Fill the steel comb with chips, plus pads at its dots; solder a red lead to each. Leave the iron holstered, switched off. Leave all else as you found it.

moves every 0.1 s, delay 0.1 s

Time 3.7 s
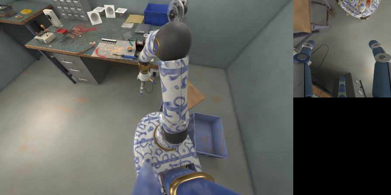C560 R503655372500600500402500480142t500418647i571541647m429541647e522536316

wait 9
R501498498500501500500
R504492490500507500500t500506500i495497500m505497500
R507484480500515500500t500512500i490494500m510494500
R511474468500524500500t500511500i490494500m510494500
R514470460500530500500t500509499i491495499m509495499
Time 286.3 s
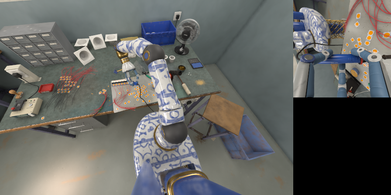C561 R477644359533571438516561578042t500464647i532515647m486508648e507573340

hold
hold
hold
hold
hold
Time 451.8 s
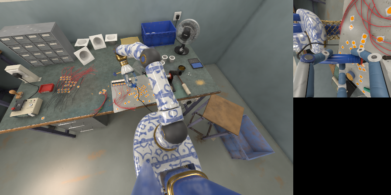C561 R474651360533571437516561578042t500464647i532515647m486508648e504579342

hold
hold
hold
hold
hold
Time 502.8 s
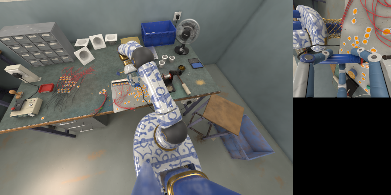C561 R479650361533571437517561578043t500464647i532515647m486508648e495572335

hold
hold
R500500500
R500501500
hold
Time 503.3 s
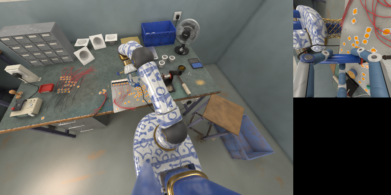C561 R479650361533571437517561578043t500464647i532515647m486508648e495572335

R501501500
hold
hold
R500500499
hold
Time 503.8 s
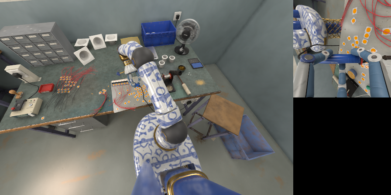C561 R480650361533571437517561578043t500464647i532515647m486508648e495573335

hold
hold
hold
hold
hold
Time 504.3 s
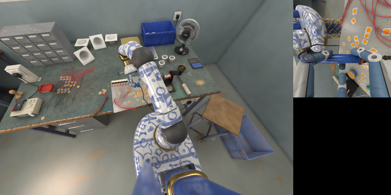C561 R480650360533571437517561578043t500464647i532515647m486508648e495572335

hold
hold
hold
hold
hold
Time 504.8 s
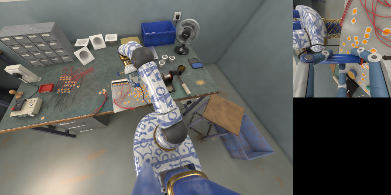C561 R480650360533571437517561578043t500464647i532515647m486508648e495572335

hold
hold
hold
hold
hold
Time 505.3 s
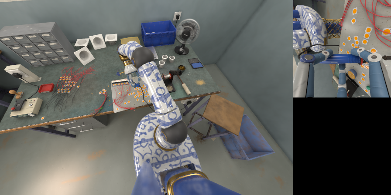C561 R480650360533571437517561578043t500464647i532515647m486508648e495572335

hold
hold
hold
hold
hold
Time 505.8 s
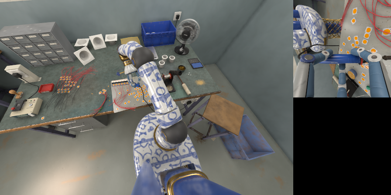C561 R480650360533571437517561578043t500464647i532515647m486508648e495572335

hold
hold
hold
hold
hold
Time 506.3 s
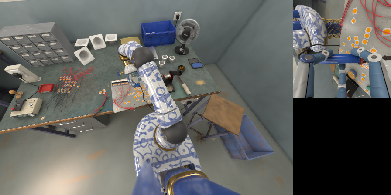C561 R480650360533571437517561578043t500464647i532515647m486508648e495572335

hold
hold
hold
hold
hold
